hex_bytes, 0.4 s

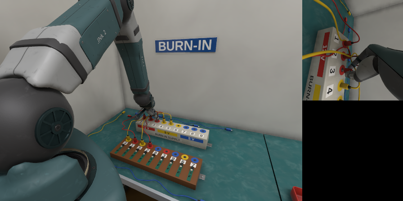R 6 416 737, 51 84 19, -35 -1 94, 1, tips 14 35 125, 16 57 126, 7 45 63. Base. Camera 508, -2 39 92, 100 6 0

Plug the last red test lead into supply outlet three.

8187F98237F97F8806FFF80984A7E280F7C17EC800800800800800800
